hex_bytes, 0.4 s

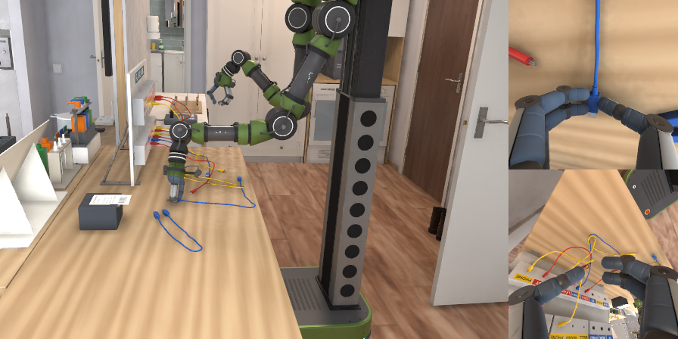R -151 394 2123, -19 94 -29, 84 0 -55, 21, tips 0 -20 129, 12 19 130, -12 18 130. L -245 622 1498, -5 99 16, -4 16 -99, 9, tips 0 13 128, 12 -13 129, -12 -13 130. Base. Camera 1429, 1 31 95, 100 -5 0

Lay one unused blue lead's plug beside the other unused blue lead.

800800800800800800D5C80080080080080080080080080076B83482D800800800FFF80080080080080A7F1800800800800800800
